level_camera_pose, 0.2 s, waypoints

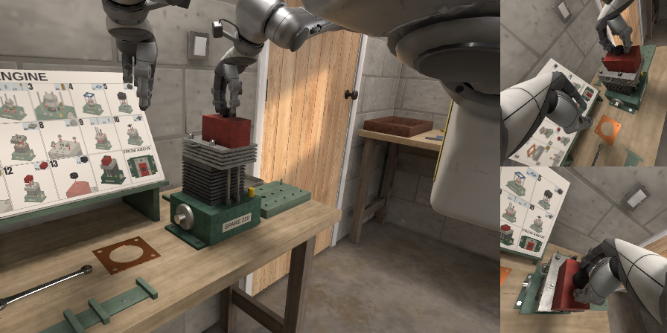R -50 99 784, 0 100 0, -45 0 89, 46, tips 14 20 134, 25 81 135, 7 82 135, -11 44 71. L -187 71 607, 0 100 0, 20 0 -98, 11, tips 15 -31 134, 16 -69 135, 7 -47 80, -11 -44 72. Base. Camera 422, 2 29 96, 100 -6 0
R487525446500600500455500589046t500500500i500500500m500500500r500500500 L453518402500600500520500402011t500500500i500500500m500500500r500500500 B500500500

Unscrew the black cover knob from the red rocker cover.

Rt500499500m500501500 L453518402500600500520500402012
